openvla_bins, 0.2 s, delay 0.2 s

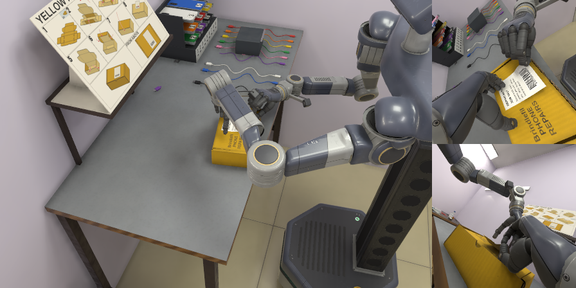R 126 -93 1342, -64 77 -4, -38 -36 -85, 0, tips 17 39 108, 19 49 109, 7 45 63, -10 43 56, -22 41 51. L 40 -72 1324, -1 80 60, -17 59 -79, 76, tips 15 -2 124, 21 -92 125, 4 -92 125, -12 -92 121, -28 -94 108. Base. Camera 1005, -2 -69 -73

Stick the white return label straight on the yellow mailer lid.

128 128 128 128 128 128 0 128 129 127 128 128 129 128 128 128 128 128 128 128 128 128 138 139 117 128 128 128 202 128 128 128 128 128 128 128 129 128 128 128 128 128 128 128 128 128 128
